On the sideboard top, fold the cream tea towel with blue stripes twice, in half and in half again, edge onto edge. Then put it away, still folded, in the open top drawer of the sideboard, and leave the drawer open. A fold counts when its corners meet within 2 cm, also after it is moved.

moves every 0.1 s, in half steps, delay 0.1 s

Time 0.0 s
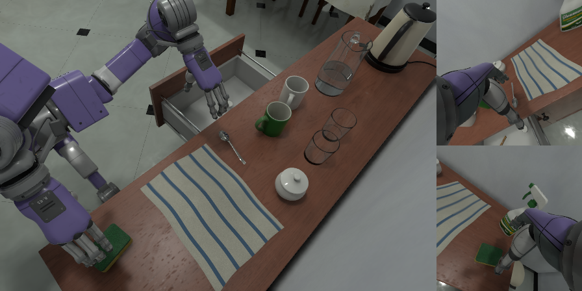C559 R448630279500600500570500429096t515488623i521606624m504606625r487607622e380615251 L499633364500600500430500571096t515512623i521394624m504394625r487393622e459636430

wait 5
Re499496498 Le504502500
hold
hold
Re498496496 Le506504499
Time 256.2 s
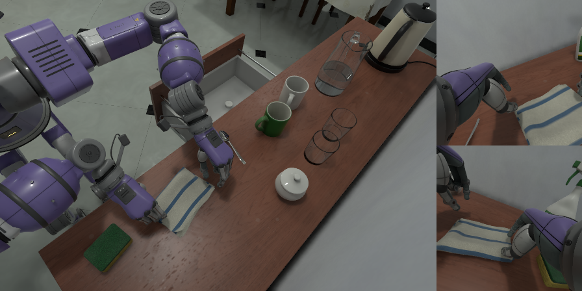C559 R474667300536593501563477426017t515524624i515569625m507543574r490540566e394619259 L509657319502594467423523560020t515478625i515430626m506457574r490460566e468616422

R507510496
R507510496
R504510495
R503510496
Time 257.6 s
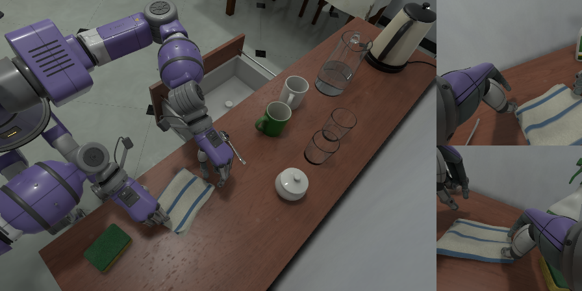C559 R476666299536593501563477426018t515524624i515569625m507543574r490540566e394618259 L509657319502594467423523560020t515478625i515430626m506457574r490460566e468616422

R530470470t500501500
R543488461
R550498455
R550504455
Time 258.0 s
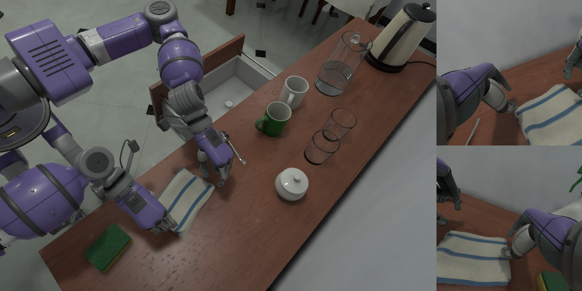C559 R484662291535593501564477426017t515524624i515569625m507543574r490540566e394617260 L509657319502594467423523560020t515478625i515430626m506457574r490460566e468616422

R538510461
R527516470
R515520478
R508522485
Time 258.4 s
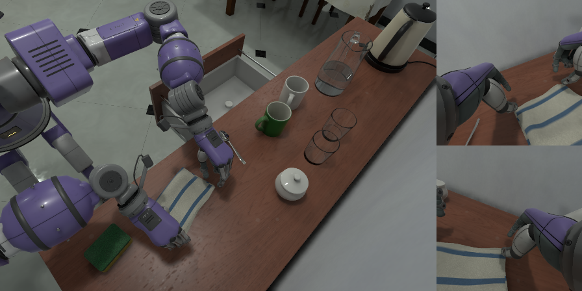C559 R490665285535593501564477426017t515524624i515569625m507543574r490540566e395619260 L509657319502594467423523560020t515478625i515430626m506457574r490460566e468616422

R503520489
R503518489
R501514490
R501512493
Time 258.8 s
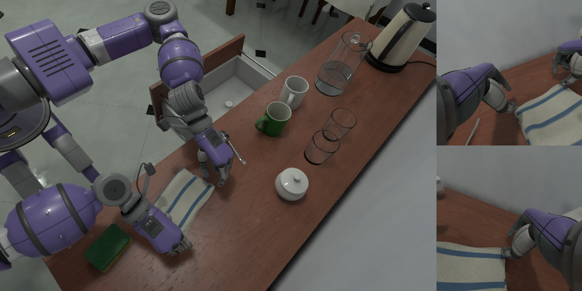C559 R491669282536593501563477426017t515524624i515569625m507543574r490540566e394621259 L509657319502594467423523560020t515478625i515430626m506457574r490460566e468616422

R500510496
R501510497
R501506497
hold
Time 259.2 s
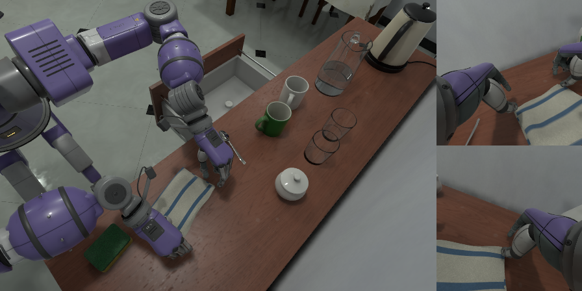C559 R491670282536593502564477426017t515525624i515569625m507543574r490540566e394622259 L509657319502594467423523560020t515478625i515430626m506457574r490460566e468616422

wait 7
Rt499499500
hold
hold
hold
Rt498500501
hold
R500500500
R500498500t498499500
R502494499
R502488499
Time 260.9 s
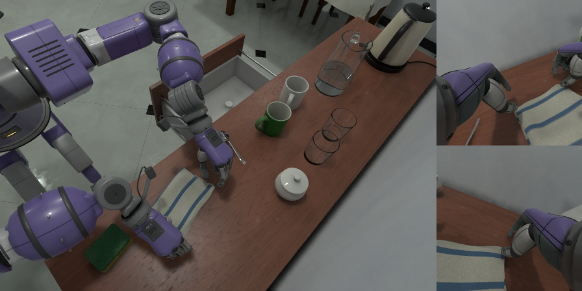C559 R491670282536593502563477426016t515525625i515569625m507543574r490540566e394622259 L509657319502594467423523560020t515478625i515430626m506457574r490460566e468616422

R500482500
R498480501t501500499
R489478501
R480474504
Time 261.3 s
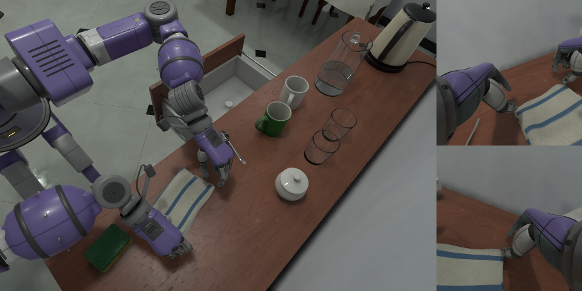C559 R491666282536593501563477426017t514524624i515569625m507543574r490540566e393620259 L509657319502594467423523560020t515478625i515430626m506457574r490460566e468616422

R475476504t501500500
R480480504
R489488501
hold
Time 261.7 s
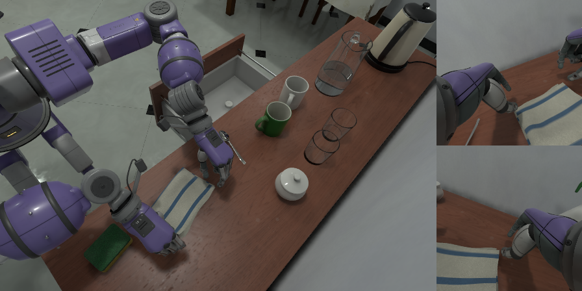C559 R486662282536593501563477426017t515524624i515569625m507543574r490540566e391617256 L509657319502594467423523560020t515478625i515430626m506457574r490460566e468616422

hold
hold
R501502506505512504500i500501500
R501504515510526506500t501511498i502490498m500500499r500500499
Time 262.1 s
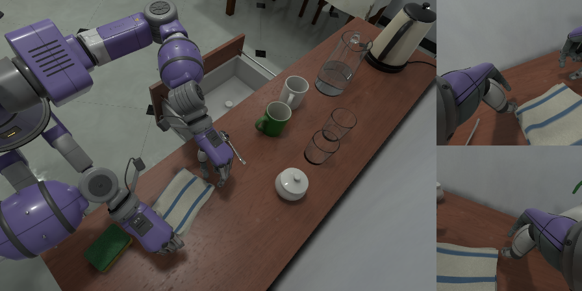C559 R486662283535594501562478424017t515524624i515569625m507543574r490540566e392617257 L509657319502594467423523560020t515478625i515430626m506457574r490460566e468616422

R502506521512532509500t500501500i500499500m499500500r500501500
R503506519512532509500t501509498i501492498r500500499
R503506519512534509500t502523492i503479492m500500498r500500497
R503506519512534509500t500502500i500498500m500501500r500499500
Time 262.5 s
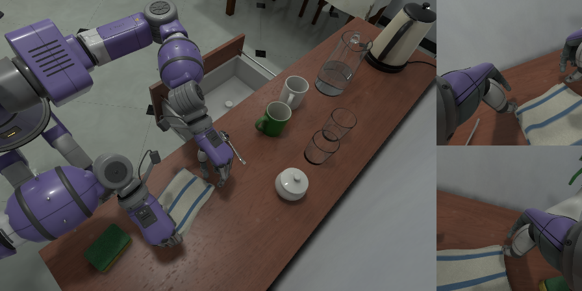C559 R487663287529596502540490409000t517541620i518553621m506543573r490540564e399617266 L509657319502594467423523560020t515478625i515430626m506457574r490460566e468616422

R502508520510530510500t501511497i501490497m500500498r500500499
R501514518509528509500t498486504i497513504m500500502r500500502
R501520511506518506500
R501522506503508501500t499487503
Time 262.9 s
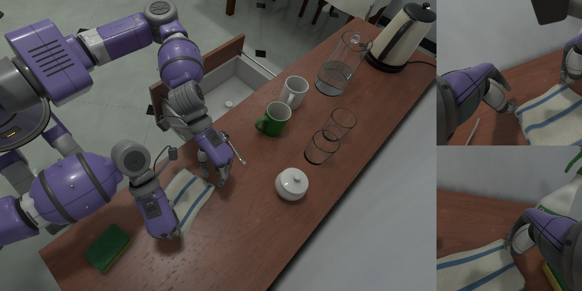C559 R487666290524597504525497403008t515530624i515564625m506543574r490540566e404619274 L509657319502594467423523560020t515478625i515430626m506457574r490460566e468616422

hold
R500506500500500500500
hold
hold
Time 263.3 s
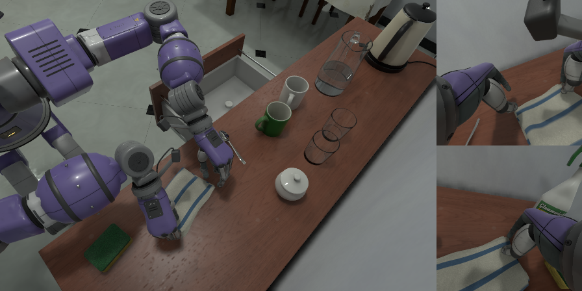C559 R487668290524597504525498403013t515527624i515566625m506543575r490540566e404620274 L509657319502594467423523560020t515478625i515430626m506457574r490460566e468616422

hold
R501498497t500503500i500499500
R502498495t500505499i500497499m500500499
R502500495t502519495i503483495m500500497r500500498
R502504495t500502500i500498500m500500499r500500501
R500508496t501512496i502489497m500500499r500500499
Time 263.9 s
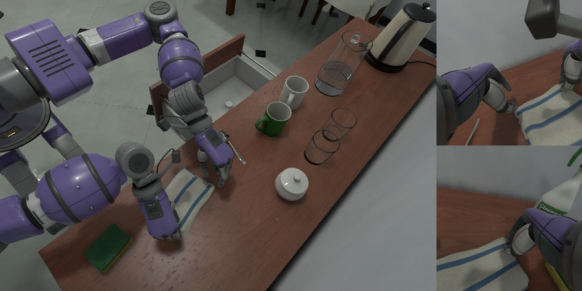C559 R487668290524597504525498403000t516537622i517557623m506543573r490540565e404620274 L509657319502594467423523560020t515478625i515430626m506457574r490460566e468616422

R501510497t498492503i498508503m500500502r500500501
R501512497t500506498i500494498m499500500r500500499
R502512499t499491503i498508503m500500501r500500501
R499510498
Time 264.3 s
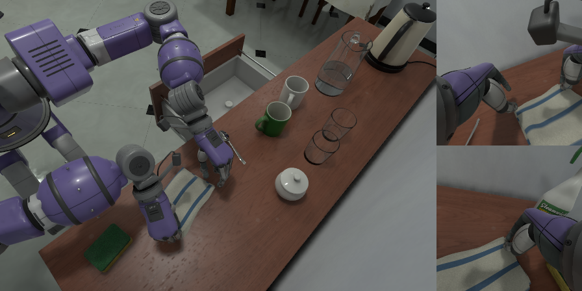C559 R487670289524597504525498403000t515538622i516556623m506543574r490540565e404621274 L509657319502594467423523560020t515478625i515430626m506457574r490460566e468616422

R499508498i499507502
R499508498
R500506500t500499500
hold
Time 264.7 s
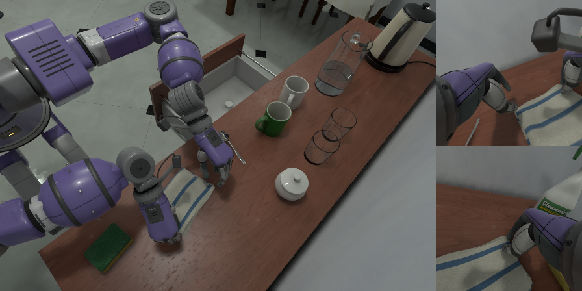C559 R487671289524597504525498403006t515532624i515563625m506543574r490540566e404622273 L509657319502594467423523560020t515478625i515430626m506457574r490460566e468616422

hold
Rt500498500
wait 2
Rt500504499i501494498
Rt502521493i504479492m500500498r500500497
Rt504535483i507466482m500500497
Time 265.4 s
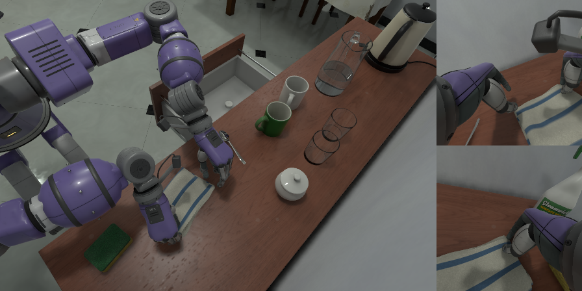C559 R487671289524597504525498403000t516536623i517555623m506543574r490540566e404622273 L509657319502594467423523560020t515478625i515430626m506457574r490460566e468616422

Rt505537479i507466479m500500497r500500497
Rt504529484i505474484m500500497r500500497
Rt505524488i505478488m500500497r500500497
Rt502490504i498511504m500500502r500500503
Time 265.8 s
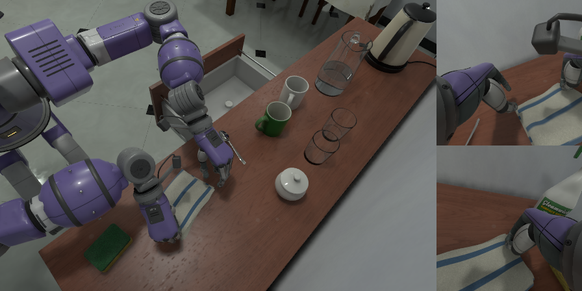C559 R487672289524597504525498403000t513543621i517550622m506544570r490540561e404622273 L509657319502594467423523560020t515478625i515430626m506457574r490460566e468616422

Rm500500502
Rt501490503m500501503
Rt500492502m500500502r500500502
Rt500494501
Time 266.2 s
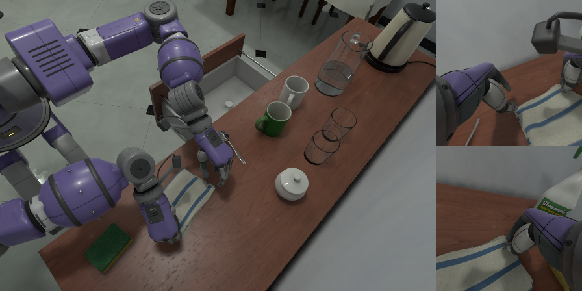C559 R487671289524597504525498403002t515535624i516560625m507544573r490540566e404622273 L509657319502594467423523560020t515478625i515430626m506457574r490460566e468616422

R500500500t500494501
Rm500500501
R500500500t499496501
R500498500
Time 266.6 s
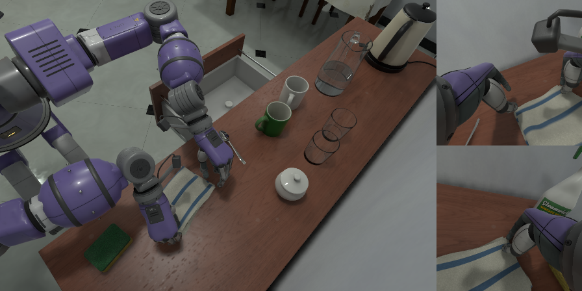C559 R487671289524597504525498403006t516531625i516561625m507544574r490540566e404622273 L509657319502594467423523560020t515478625i515430626m506457574r490460566e468616422

R500496500
R500492500t499500500
R500488500t499501500
R500484500t500503500
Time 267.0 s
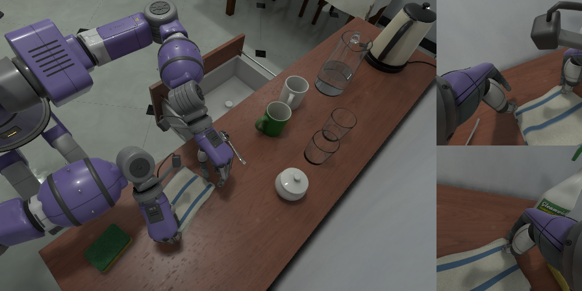C559 R487670289524597504525498403007t515530625i516561625m507544574r490540566e404621273 L509657319502594467423523560020t515478625i515430626m506457574r490460566e468616422

R500480500
R500474500
R501476497496492497500
R498486492493480495500
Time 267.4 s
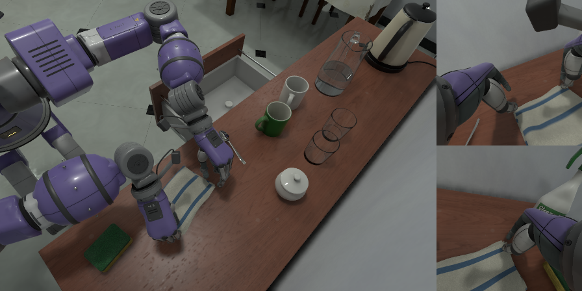C559 R487665289525597503526497404005t515532625i516561625m507544574r490540566e403618273 L509657319502594467423523560020t515478625i515430626m506457574r490460566e468616422

R496494488489470492500
R495494487488468491500
R494494489490468490500
R494494489490468490500
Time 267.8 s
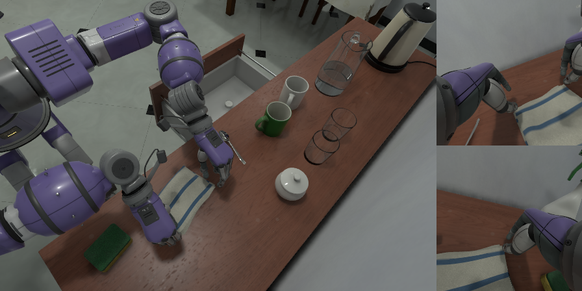C559 R486663286530595502547487412005t515532625i516561625m507544574r490540566e398617264 L509657319502594467423523560020t515478625i515430626m506457574r490460566e468616422

R495494487488468491500
R495494487488468491500
R497496490492476493500
hold
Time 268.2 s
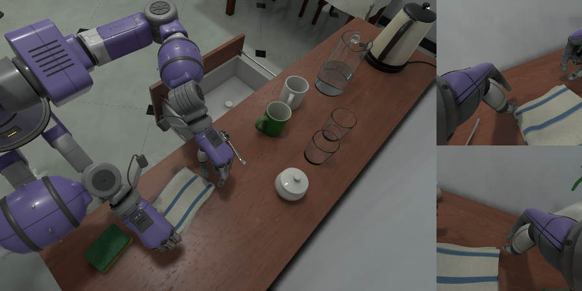C559 R486662284536593501563477426005t515532625i516561625m507544574r490540566e392617257 L509657319502594467423523560020t515478625i515430626m506457574r490460566e468616422

hold
R503502505500498500500 L497502499500502500500t500498500i499501500
R515504524498496501500t500495499i499506500 L484514495501512497500
R529508541497492504500t500492499i499509500 L469528494503522496500i500501500
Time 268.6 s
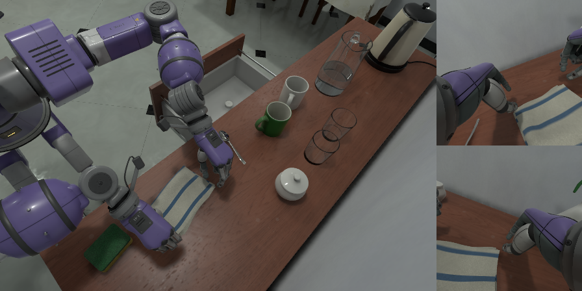C559 R487662285536593502564476427006t515532625i515562625m507544574r490540566e393617258 L507659318502594467425523562018t515476625i515430626m506457574r490460566e468617423

R532514546496490505500e532524535 L468536495503524496500
R527520538497492504500i500504500e528534530 L471538493503520496500
R516526521498496501500e518530520 L481538494502512499500
R507528510e507522508 L492534498
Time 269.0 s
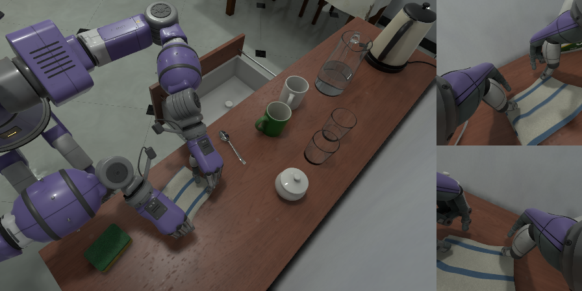C559 R492666293533594502569477431016t515525624i515569625m507544574r490540566e398622264 L501666317500595469435524572017t515476625i515430626m506457574r490460566e468618423

R501526502 L500528500
R500520500 L500520500
L500510500
R497504504 L499506503
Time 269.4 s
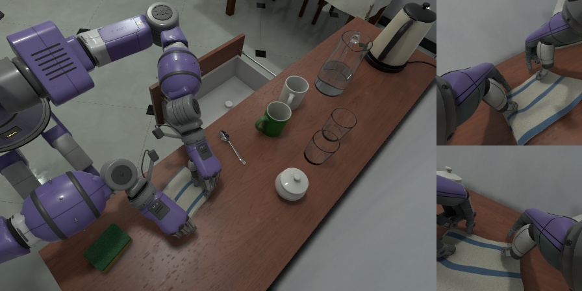C559 R492670293534594501569476432016t515525624i515569625m507544574r490540566e398624264 L501670317499595468435524573017t515475625i515430626m506457574r490460566e468619422

R494504514500498500500t500499501 L499506514500504500500t500501500
R488504529498496501500 L495506528499508498500
R485502540498494501500 L489504535498510496500t499503500
R484502543498494501500t500495501 L488502536499510498500t499505500
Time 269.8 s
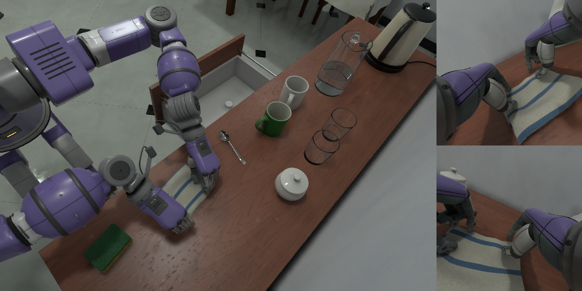C559 R490670298534594502571476433014t515528624i515569625m507544574r490540566e399624265 L500670321499595468439525575014t516472624i515430626m506457574r490460566e465624427

R485502540498494501500 L489502535499510498500
R485502540498494501500t500494501e508514511 L489502535499510498500t498506500
R484502543498494501500t499494501e505526509 L489502535497510499500
R484504543498494501500t499494501e506522511 L489502535497512499500t498506501
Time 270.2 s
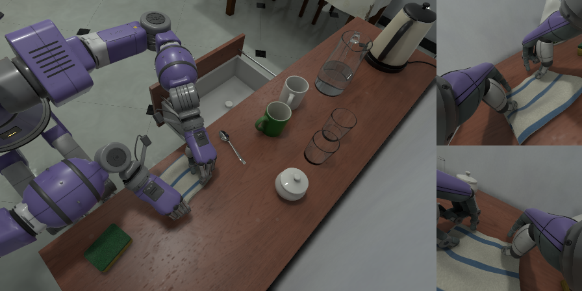C559 R487670307533594502573475437015t515526624i515569625m507544574r490540566e400626267 L498670328498594467445527579016t516475624i515430626m506457574r490460566e458634434

R485504540498494501500t499494501 L489504535499512498500
R485504540496494502500t499494501 L489504535499510498500
R485504540496494502500 L489504533500510500500
R484504543498494501500t500493501 L489504535500510500500t498506501
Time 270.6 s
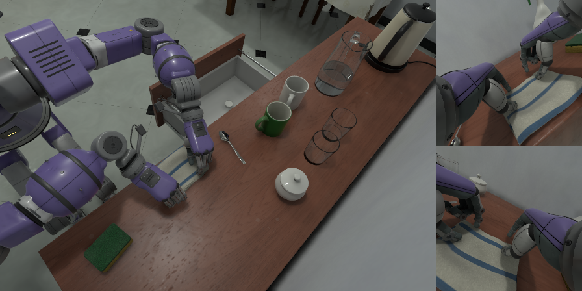C559 R484670315533595501576475440016t515526624i515569625m507544574r490540566e402627270 L496670335497594466451528583016t515475624i515430626m506457574r490460566e452641438

R483504541497494499500 L489504535499510498500
R485504540497494499500 L489504533497510499500
R486504537498494501500 L489504533497510499500
R489506533498496501500t500493500 L491504530499508498500
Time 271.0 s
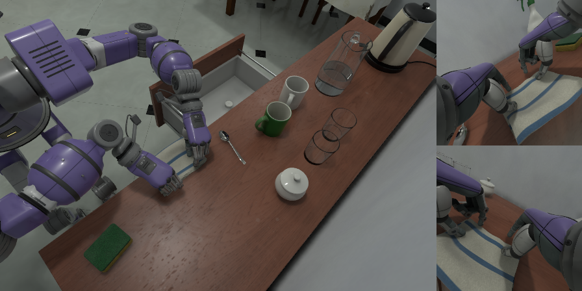C559 R481670322533594501578474444016t515525624i515569625m507544574r490540566e403626273 L493670342495593464457530585017t515475624i515430626m506457574r490460566e446647440

R492506523 L494500519500506500500t499506501
L497494506
R499504503t500493501 L500486500t499506501
L498478501
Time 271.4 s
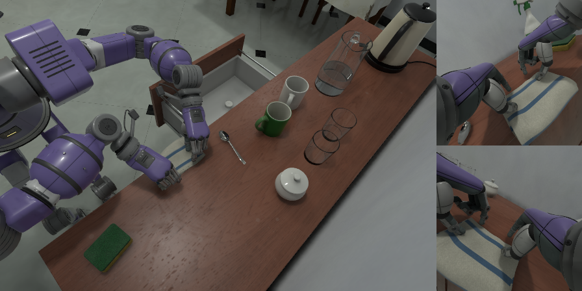C559 R480670325533594501579473445017t515524624i515569625m507544574r490540566e404626274 L492668344494593465460530586022t514480625i515430626m506457574r490460566e444649441

L489468508499500498500t501498500
L476462515497500495500t501495500
L473460517496498493500
Rt499494502 L475464516499498494500
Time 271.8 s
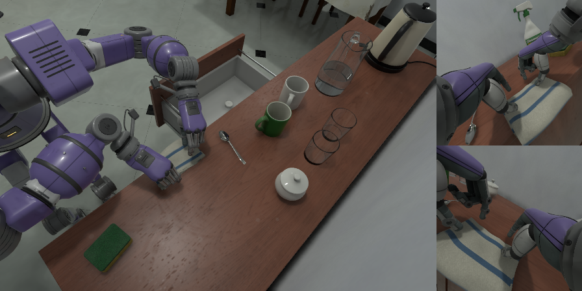C559 R480670325533594501579473445017t515524624i515569625m507544574r490540566e404626274 L489661347498593463460533585019t515477625i515430626m506457574r490460566e441651442

L485478510
hold
hold
hold
hold
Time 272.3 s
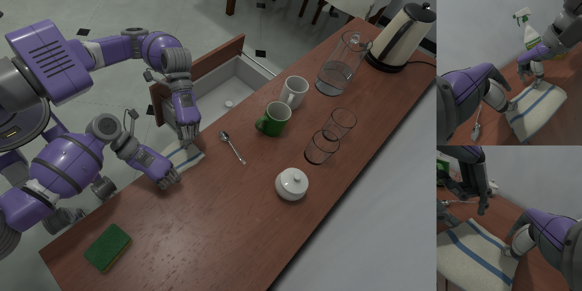C559 R480670325533594501579473445017t515524625i515569625m507544574r490540566e404626274 L487658348499593463460533585018t515476625i515430626m506457574r490460566e440652442

hold
Rt500494500 L501500497487494493500t500501500i500499500e476516506
L502500495476486486500t500507500i500493500
L501500493472482481500t500510500i499491500
Rt499494500 L503498489472482481500
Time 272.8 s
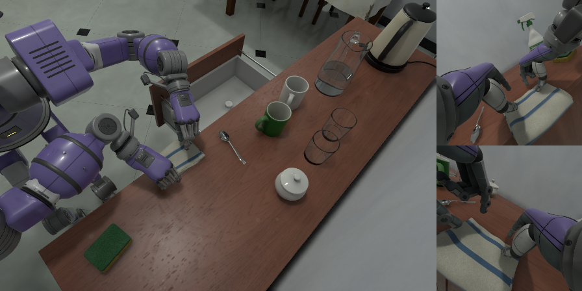C559 R480670325533594501579473445017t515524624i515569625m507544574r490540566e404626274 L487658347510587452457547577026t515481625i515425626m506457574r490460566e433658443

L503500489472482481500t500504499
L502500492473482480500
L501500493472480478500i500499500
L498502492471482479500
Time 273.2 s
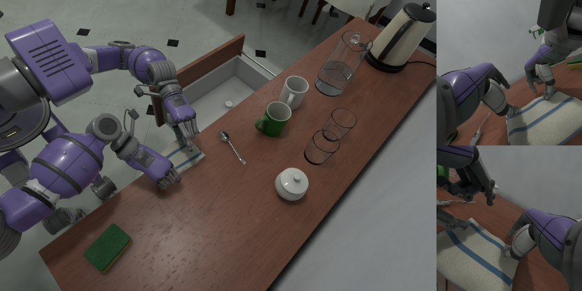C559 R480670325533594501579473444017t515524624i515569625m507544574r490540566e404626274 L489657344529573438456568559032t515485624i515421626m506457574r490460566e421669440

L496502493472482481500
L494504497473484480500
Rt499495501 L488504502474484478500
L481506508474484478500
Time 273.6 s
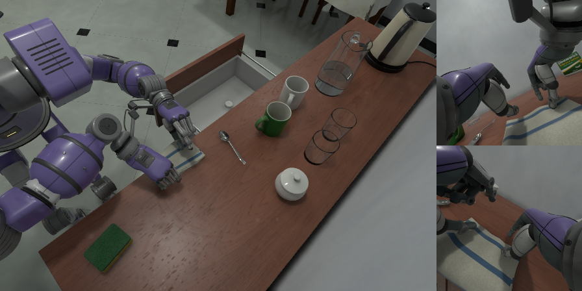C559 R480670325533594501579473444017t515524624i515569625m507544574r490540566e404626274 L487657344549551430463585536032t515485624i515421626m506457574r490460566e407679434

L475508518477488478500
L470512528480488479500e496380593
Rt499495501 L464514535481488481500e500392571
L451512540478490476500e485426540
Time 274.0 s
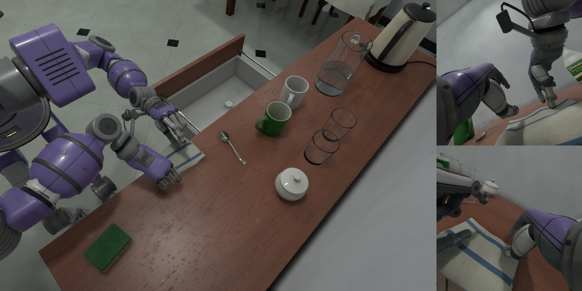C559 R480670325533595501579473445017t515524624i515569625m507544574r490540566e404626274 L482659348560535428472593522032t515485624i515421626m506457574r490460566e402662447

L444512544478492471500
L441516546477492469500
L449522536478492471500
L462536518480496472500
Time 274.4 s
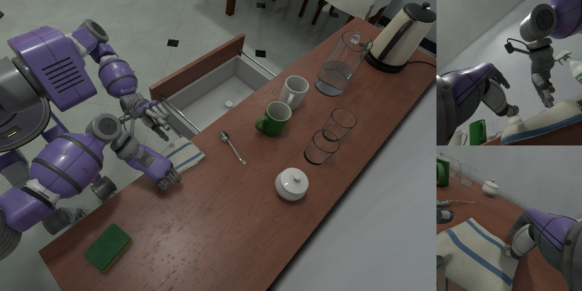C559 R480670325533594501579473445017t515524624i515569625m507544574r490540566e404626274 L471661357570510429491599506032t515485624i515421626m506457574r490460566e395656449

L472548504483500473500
Rt499495501 L481554494484502475500
L484556491485502476500
L484554488488502477500
